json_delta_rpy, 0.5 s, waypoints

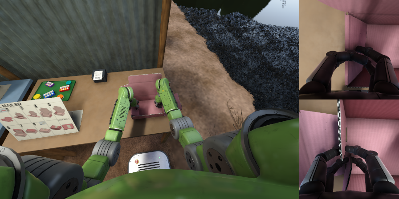R 508 -158 19, -11 -1 -99, -5 100 0, 0, tips 18 -17 148, 18 -3 137, -18 7 144, -18 -7 144. L 507 76 64, 18 -1 -98, -2 -100 1, 0, tips 19 22 139, 18 22 98, -18 -16 146, -18 34 148. Base. Camera 99 -9 817, 52 -7 -85, -14 -99 0

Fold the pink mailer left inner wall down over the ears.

{"right": {"position": {"x": 1.0, "y": -0.2, "z": -2.5}, "rotation": {"roll": 0.1, "pitch": 0.0, "yaw": -0.1}, "thumb": {"thumb_x": 0.3, "thumb_y": 6.9, "thumb_z": -2.2}, "index": {"index_x": 0.0, "index_y": -7.0, "index_z": -4.0}, "middle": {"middle_x": 0.0, "middle_y": -12.8, "middle_z": -6.5}, "ring": {"ring_x": 0.0, "ring_y": 12.6, "ring_z": -5.6}}, "left": {"position": {"x": 0.1, "y": 0.1, "z": -8.8}, "rotation": {"roll": 1.3, "pitch": 0.3, "yaw": -0.1}, "thumb": {"thumb_x": -0.4, "thumb_y": -2.2, "thumb_z": -1.2}, "index": {"index_x": 0.0, "index_y": -0.1, "index_z": 0.0}, "middle": {"middle_x": 0.0, "middle_y": 4.2, "middle_z": -1.2}, "ring": {"ring_x": 0.0, "ring_y": -4.2, "ring_z": -0.3}}, "base": {"forward": 0.1, "left": 0.0, "turn_left": 0.0}}
